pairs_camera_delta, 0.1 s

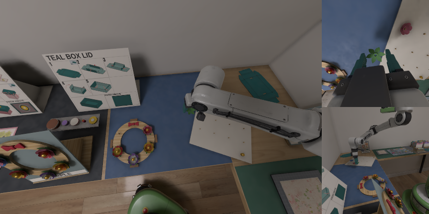R 152 10 542, 0 41 91, 100 -8 4, 58. Base. Head 29 66. Camera 576, 0 -41 -91

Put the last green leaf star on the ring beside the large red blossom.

position x=-52 y=+14 z=-6 rotation rx=+0.0 ry=-0.1 rz=-0.2 grip=-1 | base forward=+0 left=+0 turn_left=+0.0
